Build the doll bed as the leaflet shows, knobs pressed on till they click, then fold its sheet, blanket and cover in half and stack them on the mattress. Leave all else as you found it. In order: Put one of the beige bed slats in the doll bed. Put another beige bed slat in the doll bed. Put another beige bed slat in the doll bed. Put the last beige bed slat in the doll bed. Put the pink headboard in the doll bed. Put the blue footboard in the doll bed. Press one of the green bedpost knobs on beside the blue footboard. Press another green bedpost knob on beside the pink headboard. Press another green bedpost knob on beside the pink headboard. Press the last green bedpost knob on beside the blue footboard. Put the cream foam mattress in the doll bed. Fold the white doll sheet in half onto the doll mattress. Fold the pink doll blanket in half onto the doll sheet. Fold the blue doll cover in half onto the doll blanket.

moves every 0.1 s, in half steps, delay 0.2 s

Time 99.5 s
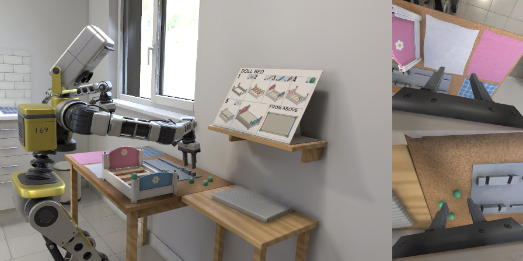C510 R497619634509599510427500568045e470562561 L381581687507600505440500580060e307543692

R506528504
R504516502
R502508502
hold
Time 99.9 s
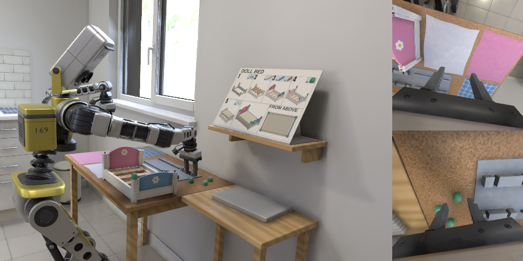C510 R499628636510599510427500568045e467566564 L381581687507600505440500580060e307543692

R500500500
hold
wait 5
R500506500
R500512500
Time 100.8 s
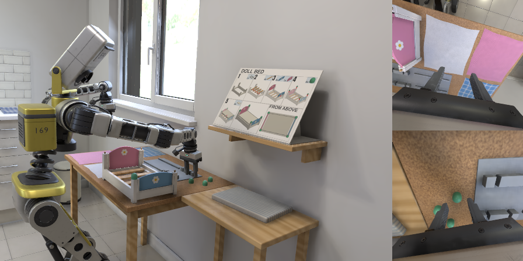C510 R499629636510599510427500568045e467566564 L380581687507600505440500580060e307543692

R500522500
R500528500
R500528500
R500526500
